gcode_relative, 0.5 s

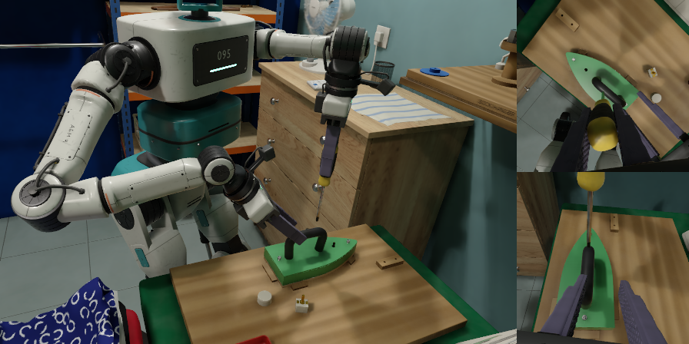R 451 -101 861, 42 56 -71, 80 -60 0, 45. L 470 -27 1003, 0 0 -100, 31 -95 0, 29. Base. Camera 762 -738 1395, -48 73 -49, 81 58 7

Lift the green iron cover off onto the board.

T1 G91 G1 X3.9 Y46.2 Z-6.6 A2.5 B-2.2 C5.1 S44.9
T2 G91 G1 X50.0 Y82.0 Z-0.1 A0.0 B0.3 C-43.4 S0.0
